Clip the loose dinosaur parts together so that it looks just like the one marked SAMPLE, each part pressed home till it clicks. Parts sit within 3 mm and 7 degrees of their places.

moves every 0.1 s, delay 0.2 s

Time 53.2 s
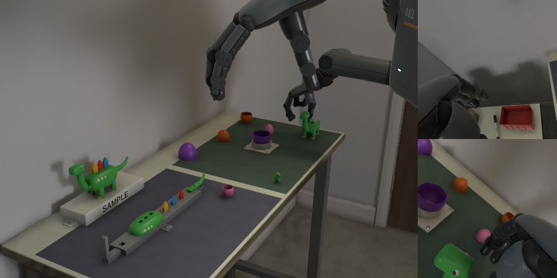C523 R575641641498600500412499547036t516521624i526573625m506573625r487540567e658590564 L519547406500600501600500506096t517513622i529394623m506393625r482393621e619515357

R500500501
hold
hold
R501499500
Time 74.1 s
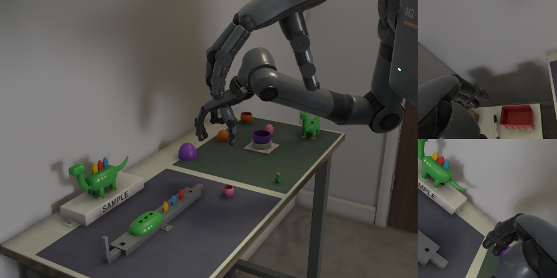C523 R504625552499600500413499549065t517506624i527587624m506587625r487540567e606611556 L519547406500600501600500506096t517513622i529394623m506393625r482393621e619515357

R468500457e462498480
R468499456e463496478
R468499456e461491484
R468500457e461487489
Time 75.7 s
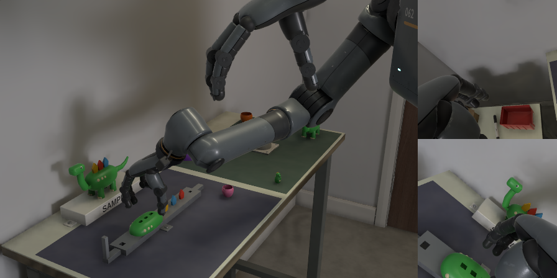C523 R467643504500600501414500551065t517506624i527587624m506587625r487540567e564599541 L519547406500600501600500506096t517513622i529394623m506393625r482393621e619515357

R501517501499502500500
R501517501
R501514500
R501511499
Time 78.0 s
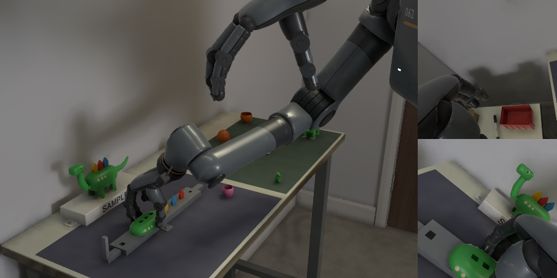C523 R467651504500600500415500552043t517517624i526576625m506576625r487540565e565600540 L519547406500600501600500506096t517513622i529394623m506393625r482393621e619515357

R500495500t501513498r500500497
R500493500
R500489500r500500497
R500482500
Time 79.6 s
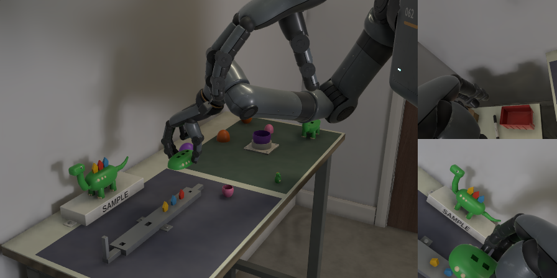C523 R491624534499600500414499551042t517517624i526576625m506575625r486542556e588604566 L519547406500600501600500506096t517513622i529394623m506393625r482393621e619515357

R534500544
R534500544
R534500543
R534500542500500500500
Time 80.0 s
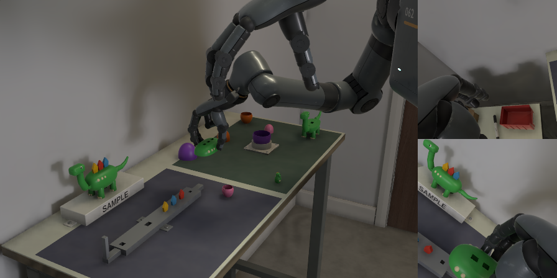C523 R507624553499600500414499551042t517517624i526576625m506575625r486542556e608601577 L519547406500600501600500506096t517513622i529394623m506393625r482393621e619515357

R534500543
R534500543
R534500543
R534500542501499500500e546476503
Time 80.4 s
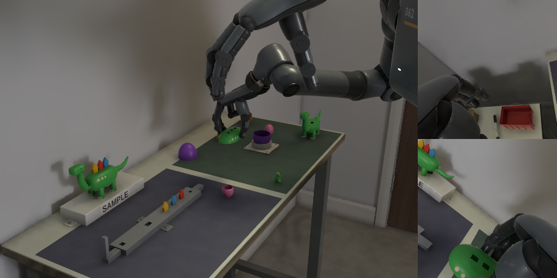C523 R522624571499600499413499550042t517517624i526576625m506575625r486542556e631594582 L519547406500600501600500506096t517513622i529394623m506393625r482393621e619515357

R534500542e543475500
R535500543
R534500542
R534500542
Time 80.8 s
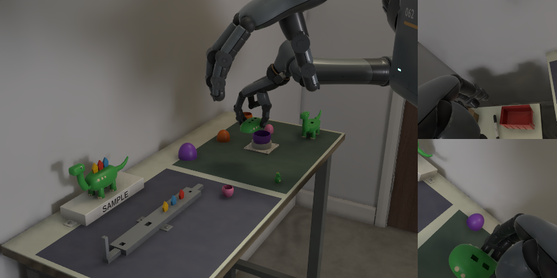C523 R537624589499600499413499549042t517517624i526576625m506575625r486542556e650584581 L519547406500600501600500506096t517513622i529394623m506393625r482393621e619515357

R535500543
R535500542e523490483
R535500542e516506475
R534500542e509514474
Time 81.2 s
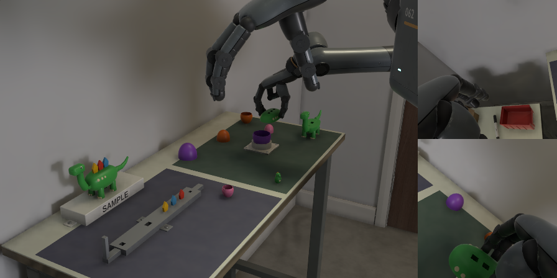C523 R552624608498600499413499549042t517517624i526576625m506575625r486542556e663575576 L519547406500600501600500506096t517513622i529394623m506393625r482393621e619515357

R534500541500499499500e502516478
R534501541e498516483
R534502541e496513489
R535501541e496507496
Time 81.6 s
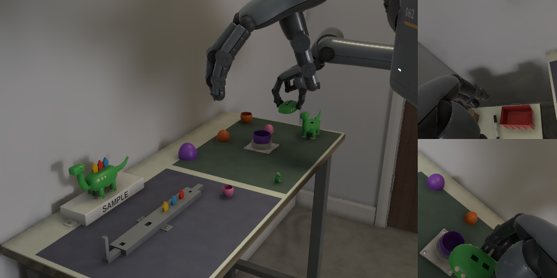C523 R567624626498600499412499548042t517517624i526576625m506575625r486542556e665582566 L519547406500600501600500506096t517513622i529394623m506393625r482393621e619515357

R533504539e499499504
R531510536e500495508
R524516528e498497506
R512521514501499500500e496502502
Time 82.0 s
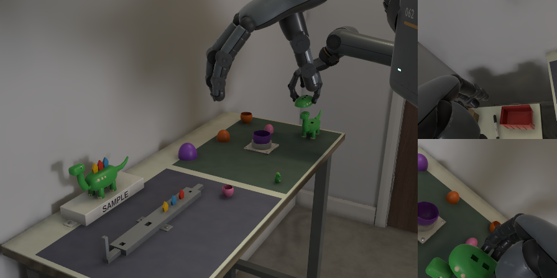C523 R581627644498600499412499548042t517517624i526576625m506575625r486542556e664582567 L519547406500600501600500506096t517513622i529394623m506393625r482393621e619515357

R504518503
R500508500
Rt502514498
hold
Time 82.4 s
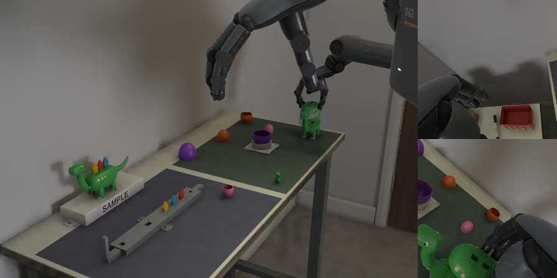C523 R585633648498600500412499547042t517517624i526576625m506575625r486542556e663583567 L519547406500600501600500506096t517513622i529394623m506393625r482393621e619515357

hold
R502508495499500499500
R503515491
R502514493
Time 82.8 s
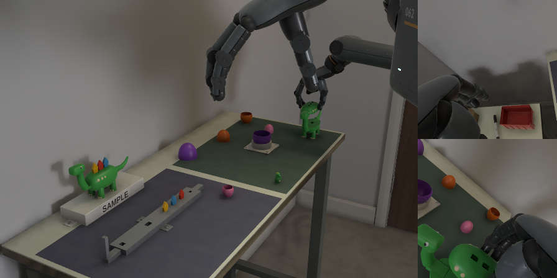C523 R585635647499600499412499547042t517517624i526576625m506575625r486542556e663584566 L519547406500600501600500506096t517513622i529394623m506393625r482393621e619515357

R501511497
R501508499
R500505500
R500503500
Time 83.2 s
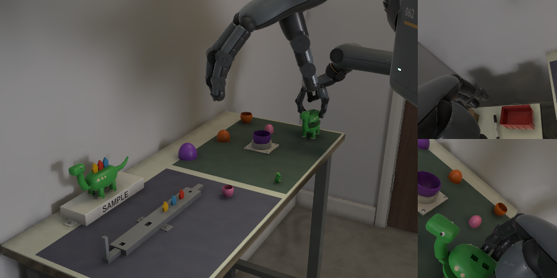C523 R586640645499600499412500547042t518517624i526576625m506575625r486542556e663585564 L519547406500600501600500506096t517513622i529394623m506393625r482393621e619515357

R500502500
hold
hold
R500500500
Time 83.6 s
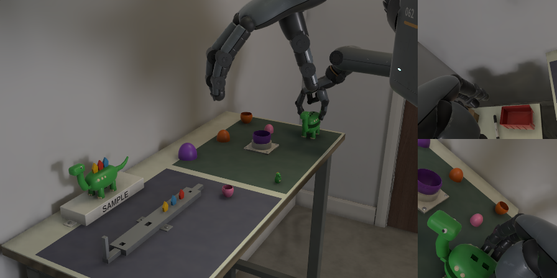C523 R585641645499600499412500547042t518517624i526576625m506575625r486542556e662585564 L519547406500600501600500506096t517513622i529394623m506393625r482393621e619515357

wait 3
R500500500
R501501501499499500500
R501502501
hold
R499501499
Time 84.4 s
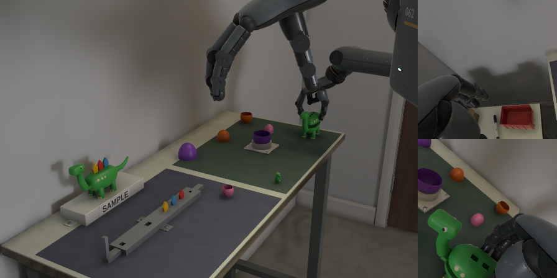C523 R586641645499600498411500546042t518517624i526576625m506575625r486542556e662585565 L519547406500600501600500506096t517513622i529394623m506393625r482393621e619515357

R500501499
R500501500
R500501500
R500502500
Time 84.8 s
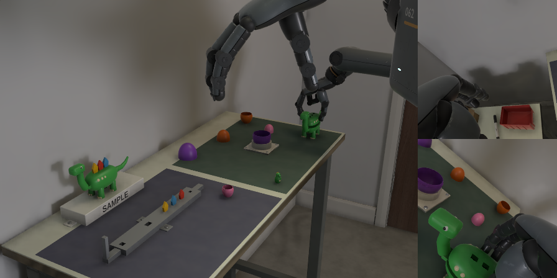C523 R586642645499600498411500546042t518517624i526576625m506575625r486542556e662585565 L519547406500600501600500506096t517513622i529394623m506393625r482393621e619515357

R500503500
R500503500
R500503500
hold
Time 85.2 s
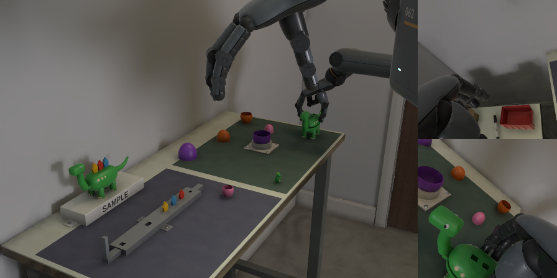C523 R586643645499600498411500546042t518517624i526576625m506575625r486542556e662586565 L519547406500600501600500506096t517513622i529394623m506393625r482393621e619515357

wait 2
Rt501522495i499489498m500489497r500500501
R500501500t502531492i499485497m500485495
R500504500t502532491i499484497m500484495
R500507500t502532491i499483497m500483495
R500511499t503532491m500484495r500500499
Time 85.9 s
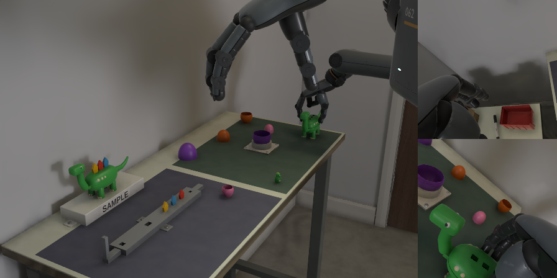C523 R585644645499600498411500546041t517518623i526575625m506575624r486542557e661586565 L519547406500600501600500506096t517513622i529394623m506393625r482393621e619515357

R500515499
R500516500499500499500
R501514500
R501509500
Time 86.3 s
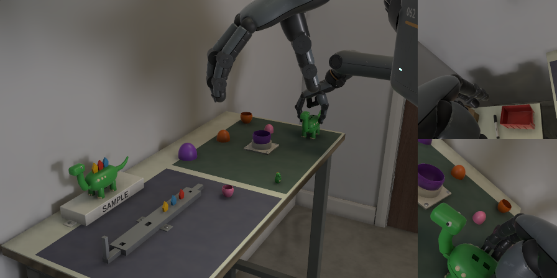C523 R585644645499600500411499546041t517517623i526575625m506574624r486542556e661586565 L519547405500600501600500506096t517513622i529394623m506393625r482393621e619515357

R501504500
R500501500
R500499500
hold
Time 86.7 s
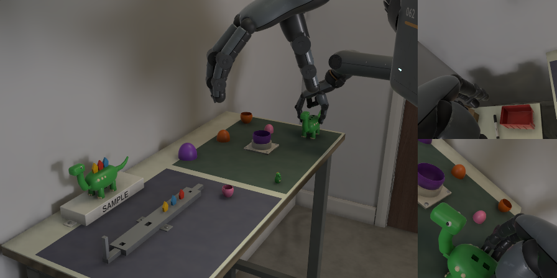C523 R585644645499600499411500546041t517517623i526575625m506574624r486542556e661586565 L519547406500600501600500506096t517513622i529394623m506393625r482393621e619515357

hold
hold
hold
hold
R500501500
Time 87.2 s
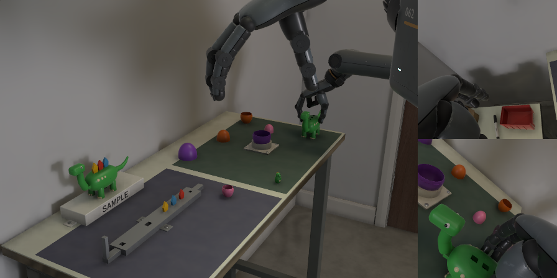C523 R585644645500600498411500546040t517517623i526574625m506574624r486542556e661586565 L519547406500600501600500506096t517513622i529394623m506393625r482393621e619515357

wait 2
Rt501517497i499492498m500492498
Rt501500500i500499500m500499500
Rt500499500i500501500m500501500
Rt500499500i500502500m500501500
Rt500499500i500502500m500502500
Rt500498500i500503500m500503500
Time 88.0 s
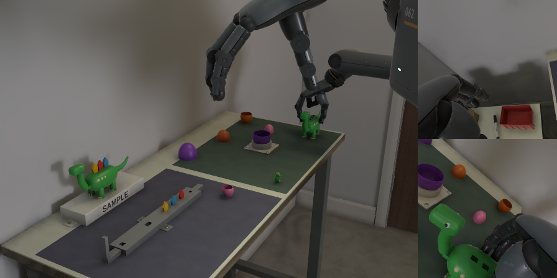C523 R585644645500600498411500546046t517515624i526577625m506576625r486542556e661586565 L519547406500600501600500506096t517513622i529394623m506393625r482393621e619515357

Rt500492500i501507500m500509500r500499504
Ri501508500m500509500r500498506
R500500500t500495500m500506500r500497507
Rt500499500r500499506
R500497500r500500505
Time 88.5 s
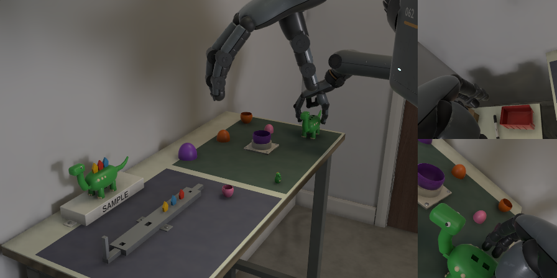C523 R585644645500600498411500546061t517508624i527585625m506585625r487540562e661586565 L519547406500600501600500506096t517513622i529394623m506393625r482393621e619515357

R500491500
R500485500
R500482501
R500485501
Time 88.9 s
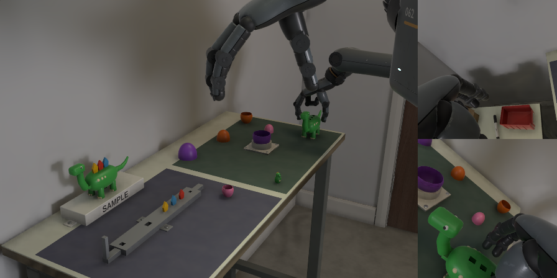C523 R586641645500600498411500546061t517508624i527585625m506585625r487540566e662585565 L519547406500600501600500506096t517513622i529394623m506393625r482393621e619515357

R500493500
hold
hold
hold
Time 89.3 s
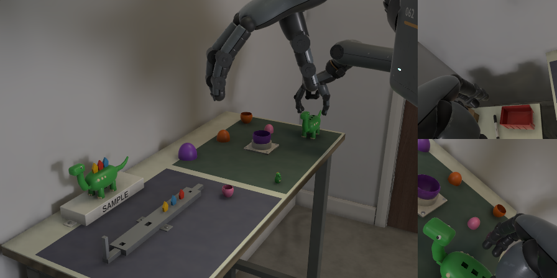C523 R586637645500600498411501546061t517508624i527585625m506585625r487540566e663584566 L519547406500600501600500506096t517513622i529394623m506393625r482393621e619515357

Rt500498500i500503500m500495499
Rt500492501i501509501m500479490
Rt500484500i501516500m500466472
Rt500482498i501516498m500466458
Ri501511498m500479465
hold
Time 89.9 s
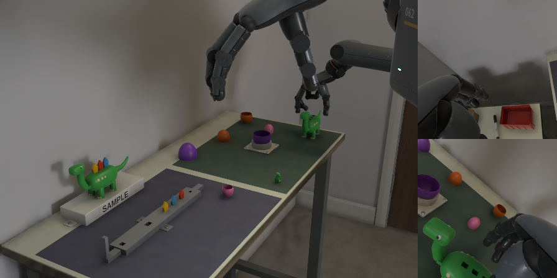C523 R586637645500600498411500546065t516497624i528598626m506557607r487540566e663584566 L519547406500600501600500506096t517513622i529394623m506393625r482393621e619515357

Rm500497493
Rm500500494
hold
Rt501499500
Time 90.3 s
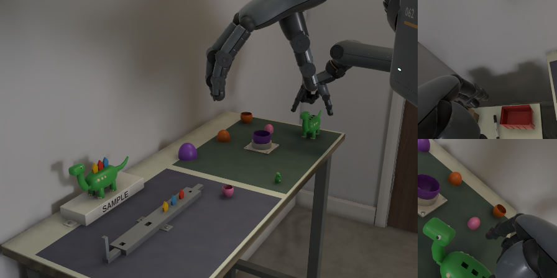C523 R586637645500600498411500546070t516488622i529606624m506543579r487540566e663584566 L519547406500600501600500506096t517513622i529394623m506393625r482393621e619515357

hold
R495500495500501500500t500511502i499496502
R483500482500503500500i499490502
R473501469500504500500i499489501
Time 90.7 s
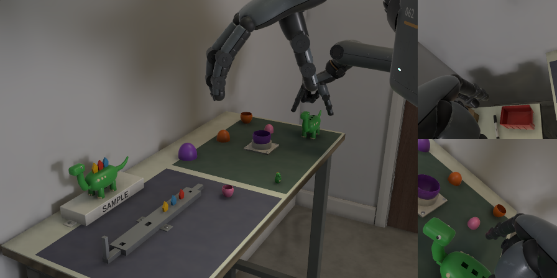C523 R585637645500600498411501546072t517487622i529606624m506544575r487540566e663584565 L519547406500600501600500506096t517513622i529394623m506393625r482393621e619515357

R466501462500505500500t500510500i499490500
R464501459501506500500t500510500i499494499
R463501458501506500500t500510500i499493499
R463501459500505500500t500511500i499490500e485519485
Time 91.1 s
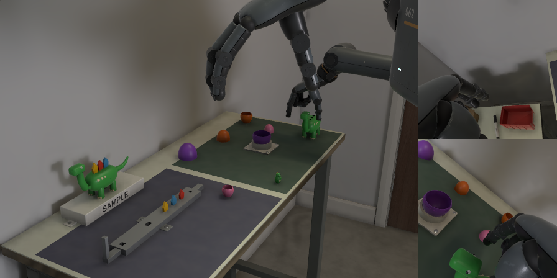C523 R573637631500600499415500552050t517502624i528592626m506544575r487540566e660591558 L519547406500600501600500506096t517513622i529394623m506393625r482393621e619515357

R463501460500505500500t500511500i499490500e488512493
R464501460500505500500t500509500i499489500e491506502
R464501459500505501500t500508500i499489500e487510500
R464501458500505500500t500506500i499488500e481514498
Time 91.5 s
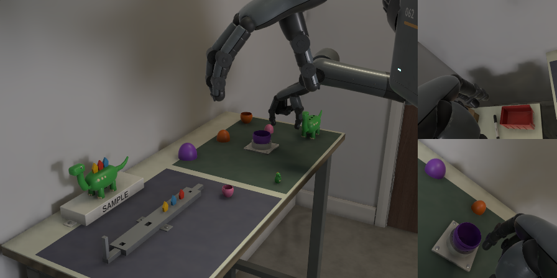C523 R557638613500600499420500560032t517514624i527581625m506544575r487540566e654597554 L519547406500600501600500506096t517513622i529394623m506393625r482393621e619515357

R463501458500506500500t500507500i499488500e478513502
R463501459500506500500t500509500i499493500e474514499
R464501459500505500500t500502499i499495499e470516497
R464501459500505500500t501512497i499487496m500499498r500500498e469514502
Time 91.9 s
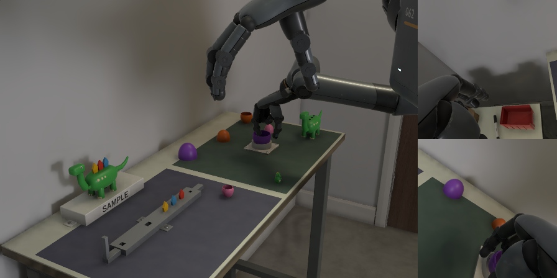C523 R541638595499600500426500567017t517522624i525567626m506544575r487540566e645603554 L519547406500600501600500506096t517513622i529394623m506393625r482393621e619515357

R464501459500505500500t500503500i500499500m500499500r500500501e466513501
R464501459500505500500t500507499i499493498m500500499r500500499e462514493
R464501458500505500500t500496501i501506502m500500501r500500501e460512492
R464501458500505500500t500498501e459508499
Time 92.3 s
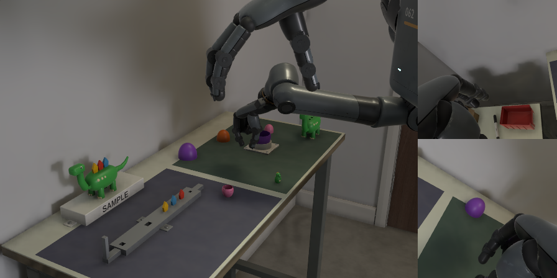C523 R525639577499600500432500573005t517530623i525560624m506543574r487540566e629609553 L519547406500600501600500506096t517513622i529394623m506393625r482393621e619515357

R464501458500505500500e458506495
R465501459500505501500e456503496
R465501459500505501500e455501493
R465501459500505500500e454499489
